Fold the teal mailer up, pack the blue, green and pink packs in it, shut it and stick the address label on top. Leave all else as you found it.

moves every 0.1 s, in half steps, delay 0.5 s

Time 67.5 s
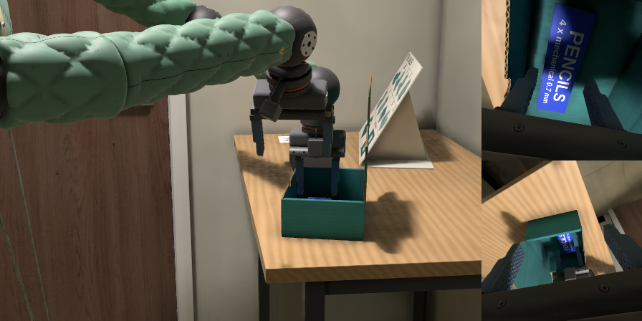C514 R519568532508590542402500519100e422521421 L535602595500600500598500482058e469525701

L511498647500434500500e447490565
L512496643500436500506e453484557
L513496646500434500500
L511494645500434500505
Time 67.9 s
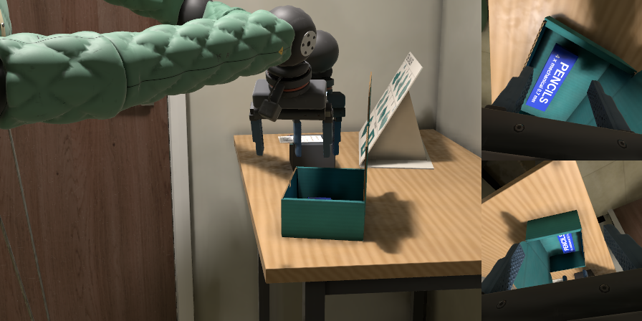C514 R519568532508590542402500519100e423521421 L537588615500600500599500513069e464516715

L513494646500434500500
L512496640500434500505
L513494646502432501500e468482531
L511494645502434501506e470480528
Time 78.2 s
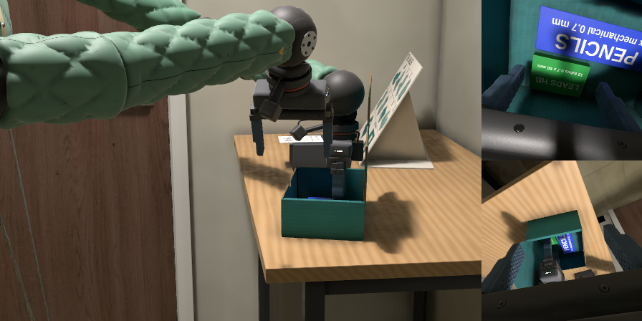C514 R519568532508590542402500519100e422521421 L545599584500600500518500598089e473529688

L491498645500476500500e447484583
L489496644500476500500e445482579
L489496644500476500500e446480574
L488498646499476502500e446478570
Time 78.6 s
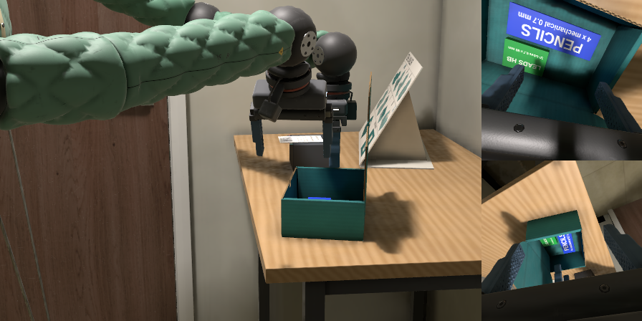C514 R519568532508590542402500519100e422521421 L544588603501600500507500600089e469523702

L491496642500476500500e448474564
L491494645502476501500
L489496644502476501500
L490496640500476500500
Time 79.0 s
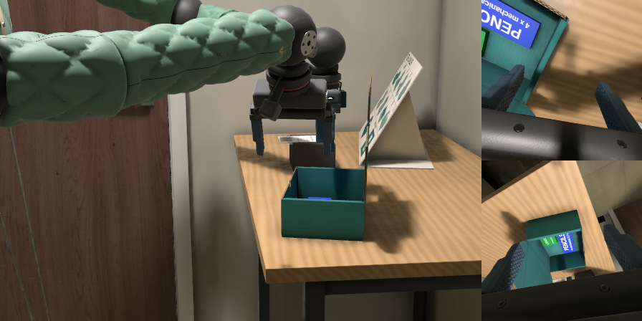C514 R519568532508590542402500519100e422521421 L542588632501600500490500600089e457518722

L489494644500476500500
L488494643500476500500
L489492644500476500500e458470536
L489496641501476498500e465472529
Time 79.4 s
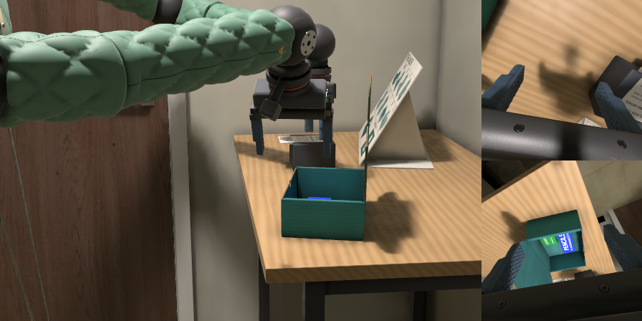C514 R519568532508591542402500519100e423521421 L541588662500600500473500596089e443512738

L491494642501476498500e467474526
L490496640500476500500e475484519
L491494642500476500500e476482517
L488494638500476500500
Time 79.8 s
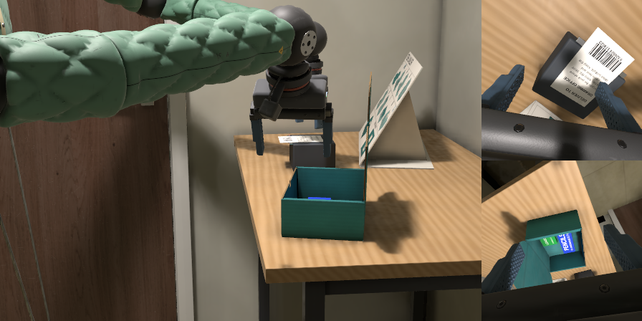C514 R519568532508591542402500519100e422521421 L539588692500600500457500590089e431506750

L489492644503476500500
L490496640503476500500
L490494640500476500500
L489510631500478500500
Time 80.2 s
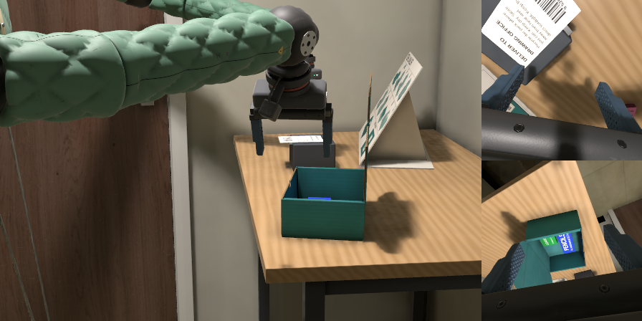C514 R519568532508591542402500519100e422521421 L538588721500600499443501582089e421498757

L490534622500480500500
L493556583501486498500
L495562538
L497550508503498500500e530532477
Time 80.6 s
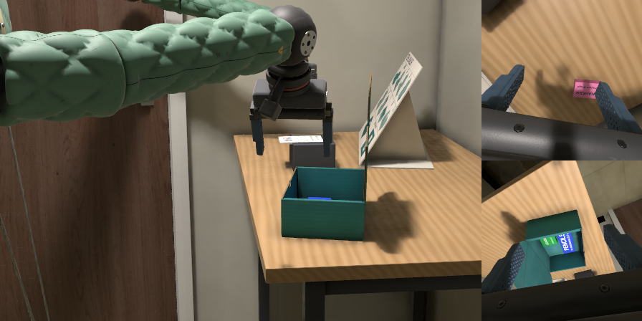C514 R519568532508591542402500519100e422521421 L536587754500600500428500569089e414494762

L499524494
L498500496
hold
hold
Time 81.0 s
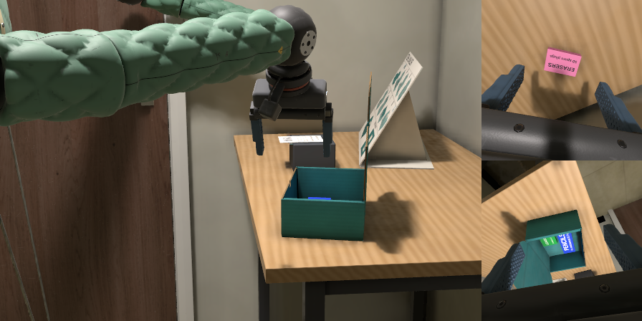C514 R519568532508591542402500519100e422521421 L535595772500600499421501561089e415496761

hold
hold
L499496494
hold
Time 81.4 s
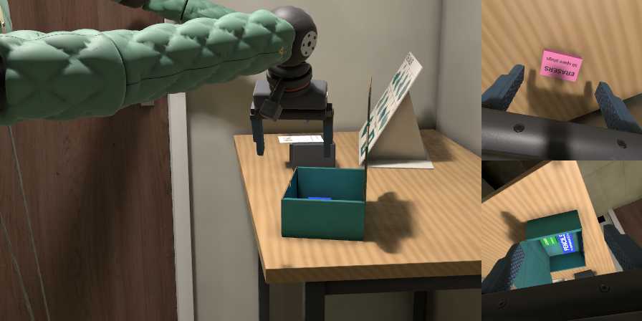C514 R519568532508591542402500519100e422521421 L535601772500600500421500561089e416498760

hold
hold
L499532502
L500568503
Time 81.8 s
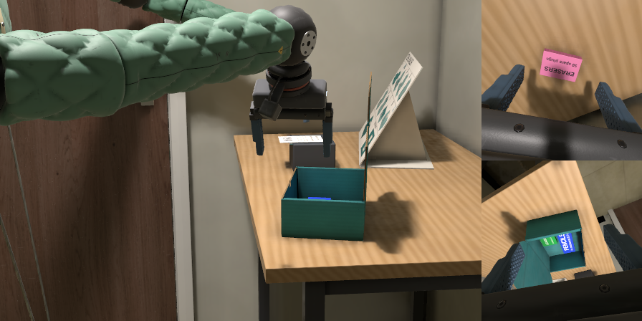C514 R519568532508591542402500519100e422521421 L535601772500600500421500561089e416498759

L498584499
L498564499500500500469
L497536498
hold
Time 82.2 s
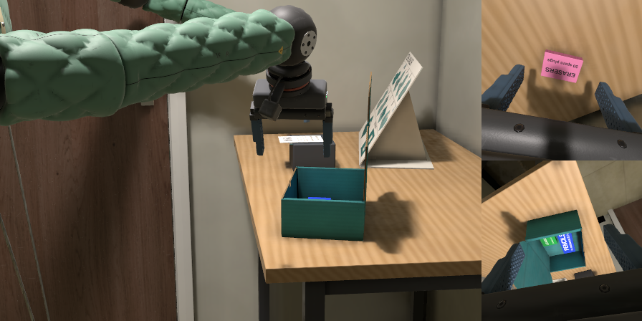C514 R519568532508591542402500519100e422521421 L535601772500600500421500561089e416498759

hold
hold
hold
L500496497500500500497
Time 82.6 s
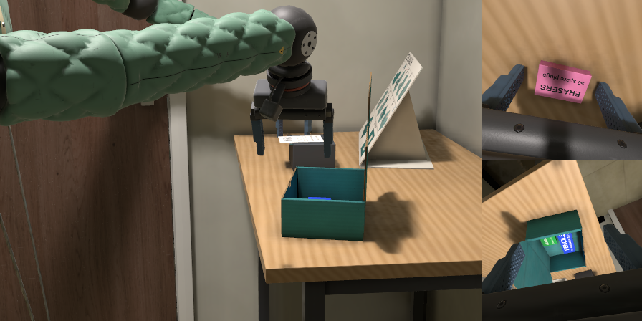C514 R519568532508591542402500519100e422521421 L535616772500600500421500561079e420506755

hold
L498496499
hold
hold
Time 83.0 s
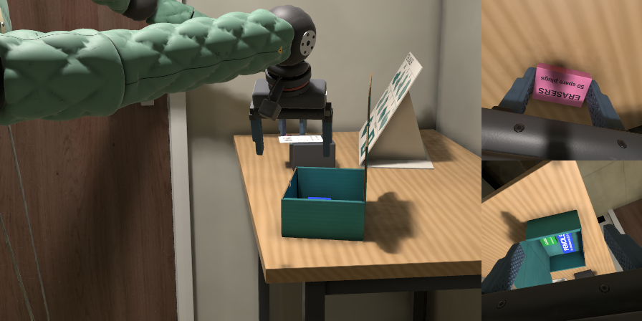C514 R519568532508591542402500519100e422521421 L535617772500600500421500561061e420507755

L496494499
L496494499
hold
hold
L497458498
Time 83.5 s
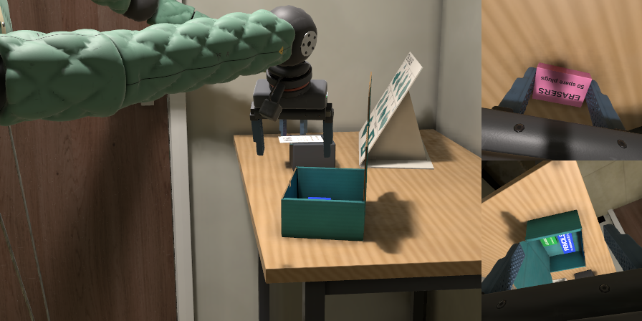C514 R519568532508591542402500519100e422521421 L535617772500600500421500561061e421507755

L497418498
L498378499e489452519
L498372486500502500500e493452517
L501388450500510500500
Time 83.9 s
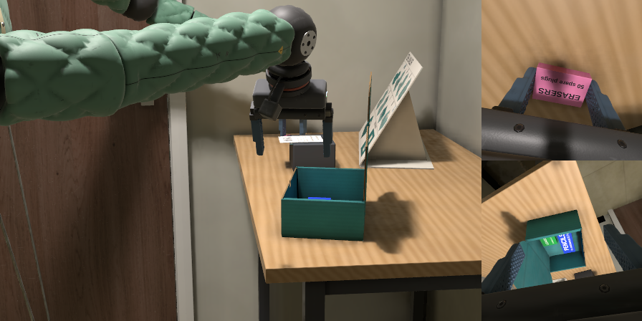C514 R519568532508591542402500519100e422521421 L535617772500600500421500561061e420507755

L506430404500518500500
L511466373500524500500
L513484363500526500500
L511496356499526502500
